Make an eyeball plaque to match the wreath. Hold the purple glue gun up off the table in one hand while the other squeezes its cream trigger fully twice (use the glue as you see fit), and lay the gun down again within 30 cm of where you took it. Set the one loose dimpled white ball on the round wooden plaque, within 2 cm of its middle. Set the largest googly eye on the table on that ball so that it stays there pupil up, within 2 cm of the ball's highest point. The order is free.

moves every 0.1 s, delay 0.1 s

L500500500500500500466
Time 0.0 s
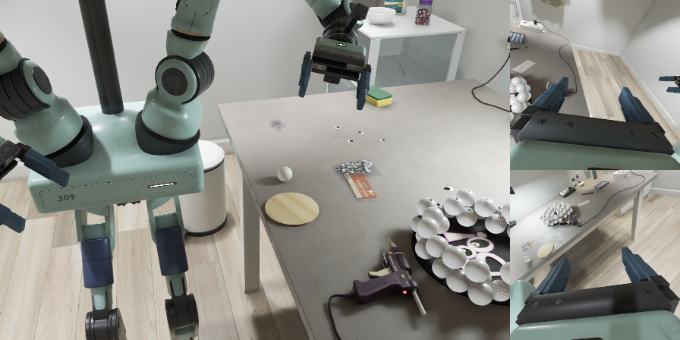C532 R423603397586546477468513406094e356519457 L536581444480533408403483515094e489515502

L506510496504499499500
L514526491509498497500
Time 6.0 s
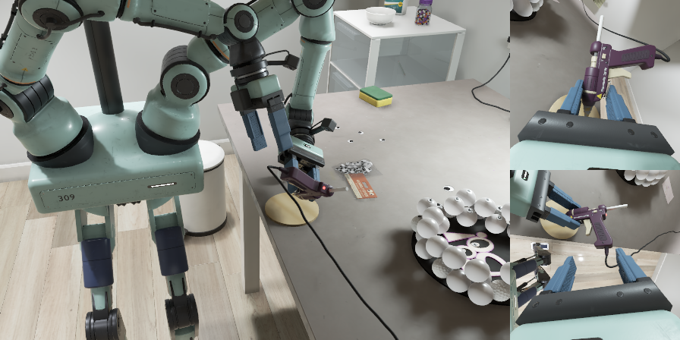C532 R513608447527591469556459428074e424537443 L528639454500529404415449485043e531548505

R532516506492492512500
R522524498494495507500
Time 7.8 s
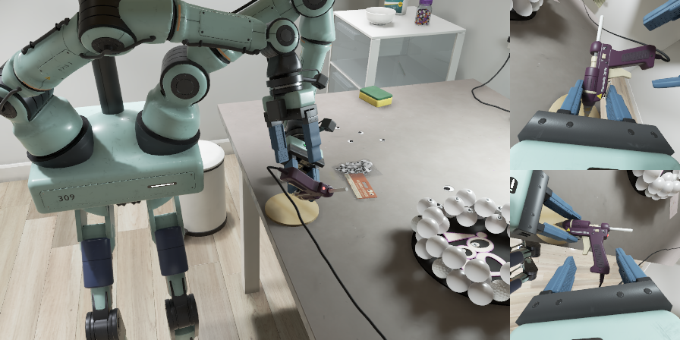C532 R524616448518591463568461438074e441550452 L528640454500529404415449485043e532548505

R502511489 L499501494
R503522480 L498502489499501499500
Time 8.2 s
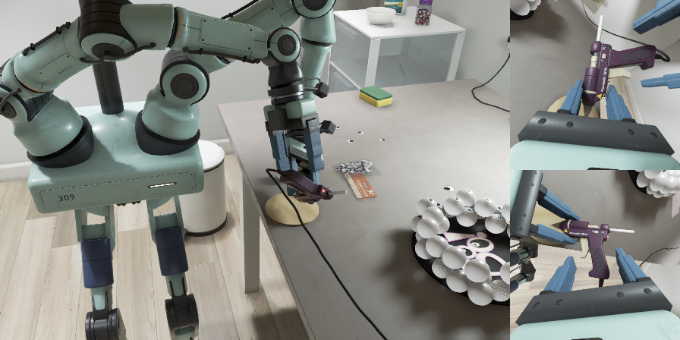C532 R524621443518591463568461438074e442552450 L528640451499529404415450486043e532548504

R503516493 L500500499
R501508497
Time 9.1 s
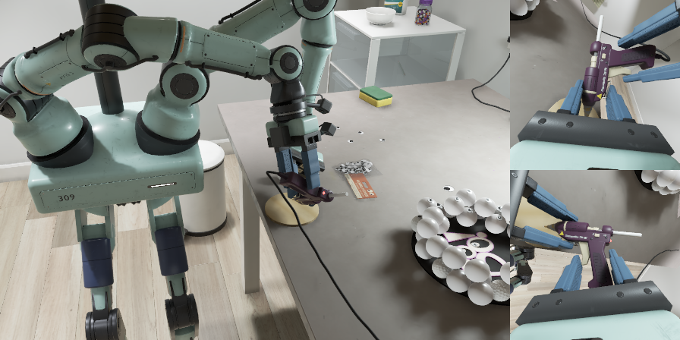C532 R525626440518591463568461438043e443556448 L528640451499528404415450486043e532549504

R500502501500500500490
R500501501500499500490
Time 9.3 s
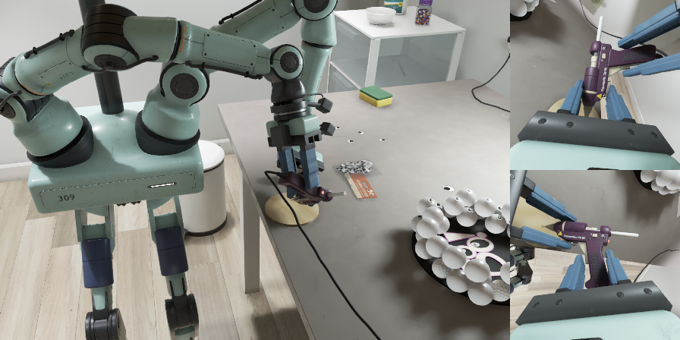C532 R525625440518591463568462438040e443556448 L528641451499528404414451486043e533549504

R500501501500499500490
hold
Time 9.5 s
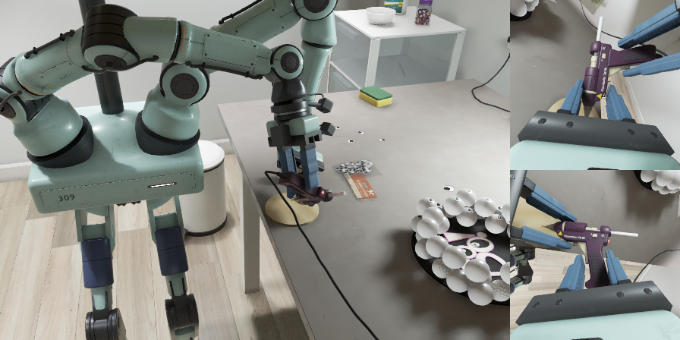C532 R525625440517591464568462437040e443556448 L528641451499528404414451486043e533549504

hold
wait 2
R500502501499499500534
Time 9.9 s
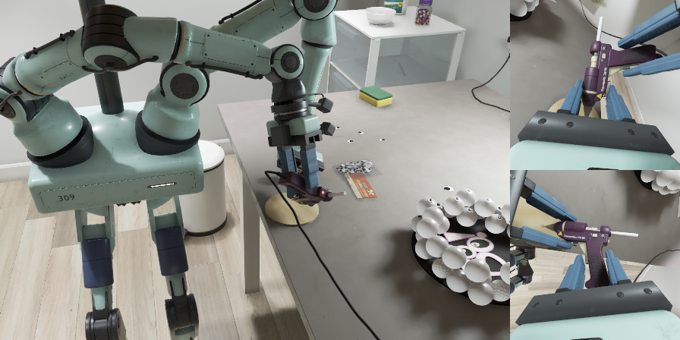C532 R525625440517592464568462437040e443556448 L528641451499528404414451486043e532549504

hold
R500500500499500499500 L500500501500500500500
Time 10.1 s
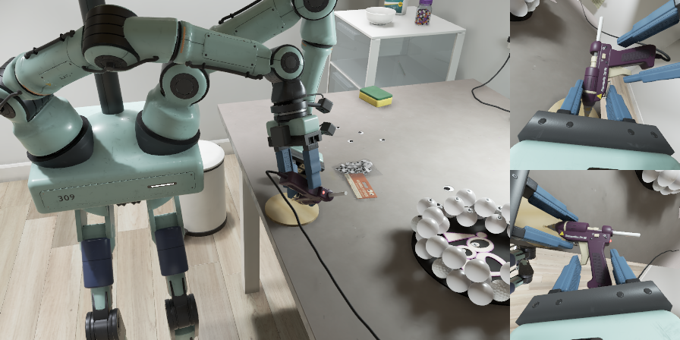C532 R525626440517592464569462438070e443556448 L528640450499528404415450486043e532549504

hold
R500502500 L500502500
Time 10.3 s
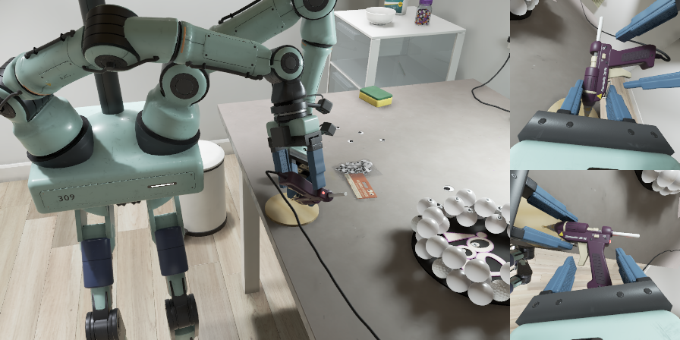C532 R525626440518591463569462438074e443556448 L528640451499529404415450486043e532549504

R500508499 L500507499
R501513499 L500512499
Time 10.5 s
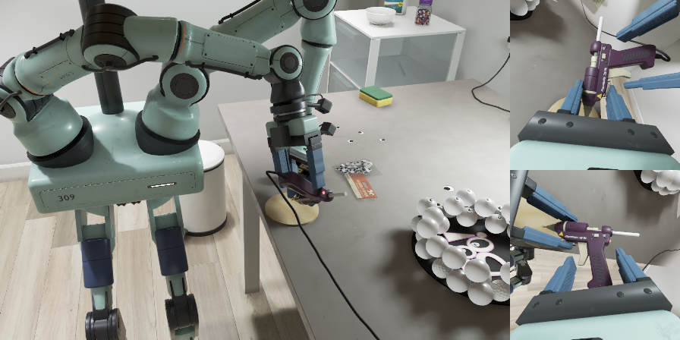C532 R525626440518591463568461438074e443556448 L528641451499529404415450486043e532549504

R501515499 L501515499
R501512499 L501512499
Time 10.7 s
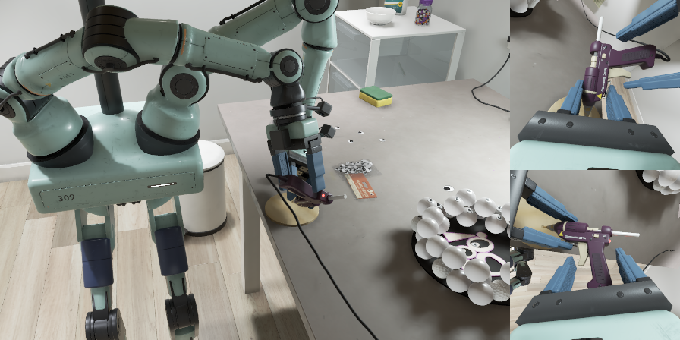C532 R525628440518591463568461438074e444557448 L528643450499529404415450486043e534551504

R500507499
R500499500 L500499500
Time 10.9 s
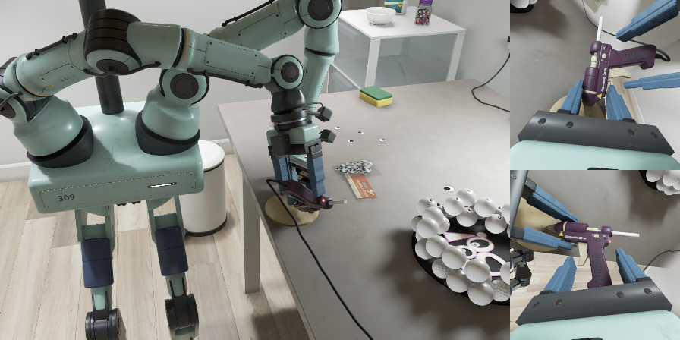C532 R526631440518591463568461438074e444558448 L528645450499528404415450486043e535554504

R499492501 L499492501
R499487501 L499487501
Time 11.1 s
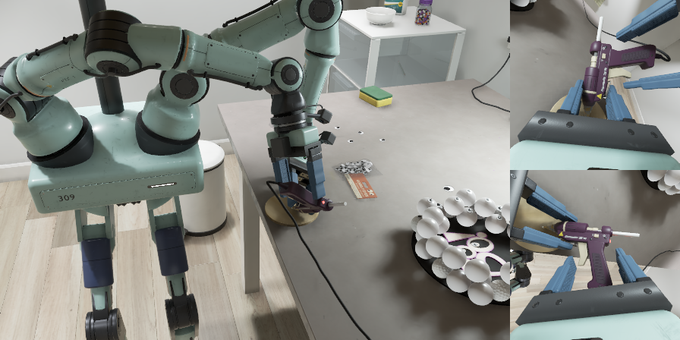C532 R526631440518591463568461438074e444558448 L528646450499529404415450486043e535554504

R499485501 L499485501
R499488501 L499487501
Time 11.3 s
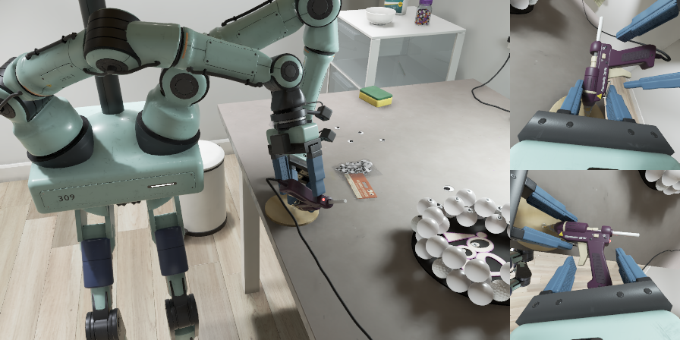C532 R526629440518591463568461438074e444557448 L528644450499529404415450485043e534552504

R500493501
hold
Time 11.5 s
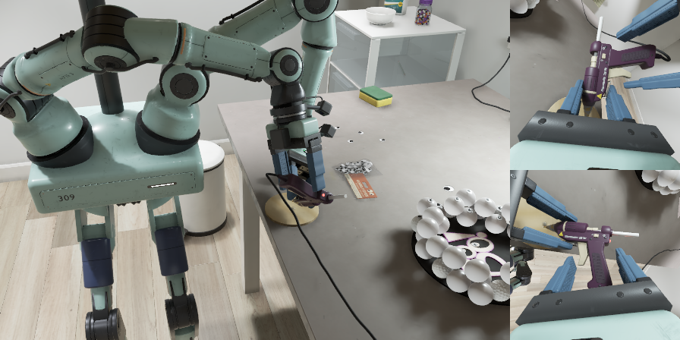C532 R525626440518591463568461438074e443556448 L528641450499529404415450485043e533549504

hold
hold
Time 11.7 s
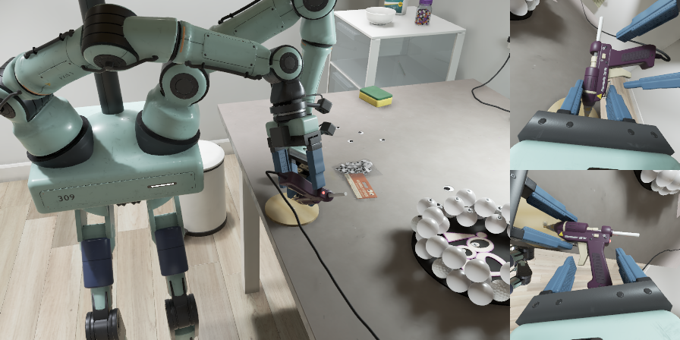C532 R525626440518591463568461438074e443556448 L528640451499529404415450485043e532549504

R500500500500500500460
R500500500500500500460
